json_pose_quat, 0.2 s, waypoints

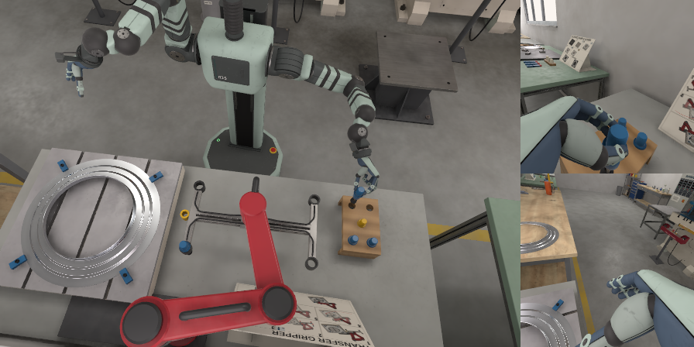R 440 -397 479, 51 -26 -82, -64 -75 -16, 81, tips 13 -10 103, 18 89 104, 3 90 105, -11 90 102. L 475 554 221, 80 -23 -56, -28 -96 0, 20, tips 12 -20 105, 20 -53 106, 5 -53 105, -8 -35 48. Base. Camera 977 260 1201, -45 -6 -89, -19 98 3
{"right": {"position": [0.440, -0.397, 0.479], "rotation": [0.028, 0.887, -0.351, 0.298], "gripper": 0.081, "thumb": [0.013, -0.010, 0.103], "index": [0.018, 0.089, 0.104], "middle": [0.003, 0.090, 0.105], "ring": [-0.011, 0.090, 0.102]}, "left": {"position": [0.475, 0.554, 0.221], "rotation": [0.066, 0.874, -0.125, 0.466], "gripper": 0.020, "thumb": [0.012, -0.020, 0.105], "index": [0.020, -0.053, 0.106], "middle": [0.005, -0.053, 0.105], "ring": [-0.008, -0.035, 0.048]}, "base": [0.000, 0.000, 0.000]}

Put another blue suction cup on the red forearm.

{"right": {"rotation": [0.027, 0.887, -0.351, 0.298]}, "left": {"position": [0.478, 0.523, 0.264], "rotation": [0.072, 0.872, -0.136, 0.464], "gripper": 0.005, "thumb": [0.015, -0.034, 0.102], "index": [0.019, -0.045, 0.104], "middle": [0.005, -0.049, 0.103], "ring": [-0.008, -0.036, 0.047]}}
